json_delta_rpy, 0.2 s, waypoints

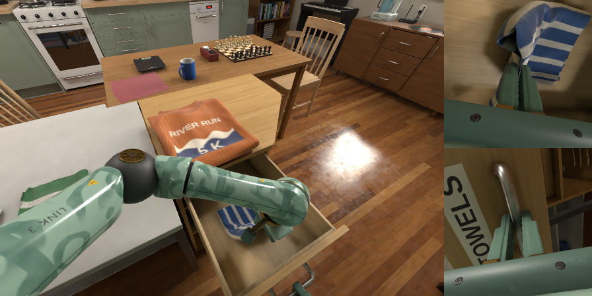R 278 -195 635, 84 41 -36, -31 -17 -93, 12. L 428 -108 689, 18 9 -98, 87 45 20, 3. Base. Head 0 46. Camera 219 0 1217, 70 0 -72, 0 -100 0

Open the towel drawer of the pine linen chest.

{"right": {"position": {"x": 2.8, "y": 1.2, "z": 0.5}, "rotation": {"roll": 0.2, "pitch": -0.3, "yaw": 0.0}, "grip": 0.06}, "left": {"position": {"x": -8.9, "y": -4.5, "z": -18.7}, "rotation": {"roll": -2.8, "pitch": 5.0, "yaw": -0.2}, "grip": 0.00}}
